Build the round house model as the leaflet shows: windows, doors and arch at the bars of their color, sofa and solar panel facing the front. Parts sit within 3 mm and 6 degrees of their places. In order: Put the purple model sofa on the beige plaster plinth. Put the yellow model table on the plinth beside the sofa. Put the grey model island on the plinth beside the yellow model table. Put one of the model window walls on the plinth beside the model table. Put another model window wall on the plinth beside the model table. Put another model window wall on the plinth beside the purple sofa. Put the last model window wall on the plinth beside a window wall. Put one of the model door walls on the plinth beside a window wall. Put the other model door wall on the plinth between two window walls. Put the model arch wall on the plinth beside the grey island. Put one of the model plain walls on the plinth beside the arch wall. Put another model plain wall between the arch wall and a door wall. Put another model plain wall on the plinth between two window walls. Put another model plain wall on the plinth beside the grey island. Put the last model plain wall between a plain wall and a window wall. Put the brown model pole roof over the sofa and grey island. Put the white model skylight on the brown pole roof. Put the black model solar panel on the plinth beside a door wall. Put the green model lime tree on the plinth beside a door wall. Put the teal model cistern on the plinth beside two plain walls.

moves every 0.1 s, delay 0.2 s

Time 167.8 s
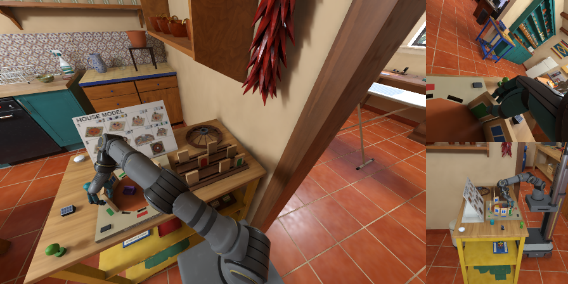C539 R403627321498600495452494413019t513527605i519559606m503558606e475580300

R544488519500520500500t500498500i500498500m500498500e532457481
R549495520500522500500e534461481
R551500521500523499500
R552501521500523499500
R552501522500523499500
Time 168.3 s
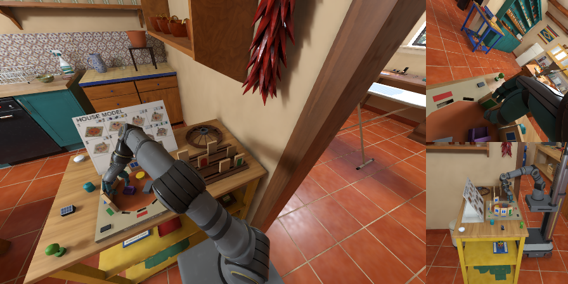C539 R418620327496600496431494428029t513519605i518560606m503560605e486565294

R551500522500522499500
R550500522500522499500
R550500522500523499500
R550501521500523499500
R550501521500523499500
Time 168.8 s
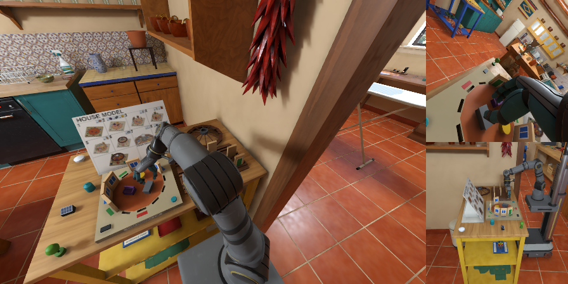C539 R443620338495600497408495460028t513519605i518560606m503560605e506553288

R550501521500522499500
R550500522500523499500
R550500522500523499500
R550500522500523499500
R550500522500522499500
